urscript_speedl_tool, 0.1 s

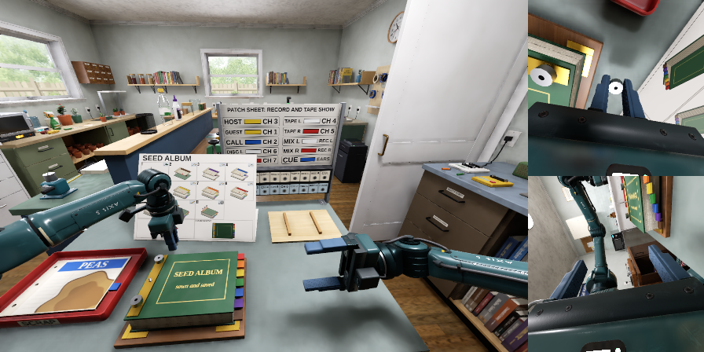R 94 325 253, -100 6 -8, 6 100 0, 96. L -275 423 416, 2 100 1, -20 0 98, 20. Base. Camera 474, 0 43 90, 100 0 0

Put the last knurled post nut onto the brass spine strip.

speedl(in_tool([0.000, 0.000, 0.000, 0.00, 0.00, 0.00]), a=5) # right
rq_move(32) # right
speedl(in_tool([-0.001, -0.011, -0.134, 0.00, 0.00, -2.14]), a=5) # left
rq_move(223) # left
set_base([0.000, 0.000, 0.00])
